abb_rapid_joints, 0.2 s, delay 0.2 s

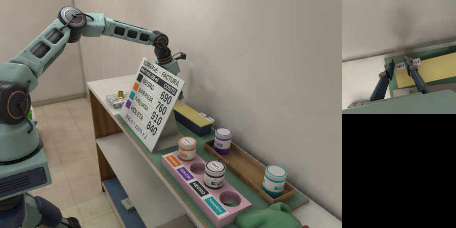R joints -46 64 -53 65 51 51 173, 721 232 81, 36 2 -93, 5 -100 0, 33. Torso joints 362. Base. Camera 69 -786 597, 46 76 -46, 86 -51 1
MoveAbsJ [-46.1,63.6,-52.5,65.3,51.2,51.1,172.8], vmax, fine, tool0;
g_MoveTo 33.3;
Set_torso [362.3];
Set_base [0.0,0.0,0.0];

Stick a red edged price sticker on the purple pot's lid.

MoveAbsJ [-46.8,61.4,-56.3,65.2,52.0,55.1,171.7], vmax, fine, tool0;
g_MoveTo 29.7;
